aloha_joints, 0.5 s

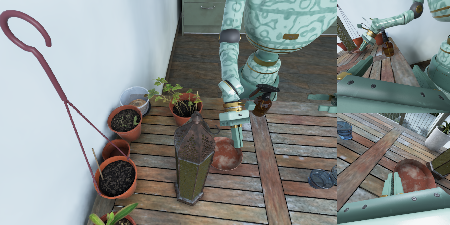R joints 12 -1 2 83 31 -45 136, 571 -212 54, 79 18 -59, 49 -77 41, 4. L joints 18 27 -32 66 146 -95 71, 364 111 74, -12 -98 -14, -89 18 -43, 110. Torso joints 390. Camera 919 -392 676, -60 -12 -79, -12 99 -6
[0.309, 0.466, -0.550, 1.156, 2.550, -1.655, 1.242, 1.00, 0.212, -0.010, 0.040, 1.444, 0.538, -0.787, 2.378, 0.04, 0.390]

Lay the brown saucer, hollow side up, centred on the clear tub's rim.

[0.308, 0.468, -0.550, 1.161, 2.550, -1.653, 1.244, 1.00, 0.198, -0.023, 0.046, 1.523, 0.530, -0.858, 2.414, 0.04, 0.389]
